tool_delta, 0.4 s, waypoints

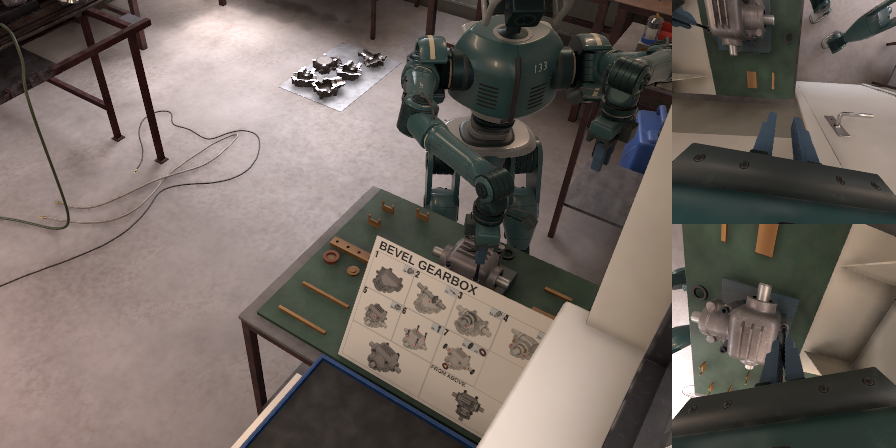R 306 1084 1025, 0 100 1, -12 1 -99, 5. L 551 898 1124, 0 100 0, 71 0 70, 22. Base. Camera 2157, -1 69 72, 100 1 0

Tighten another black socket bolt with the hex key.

R500500500500499511495 L500500500501500501500 B501500500
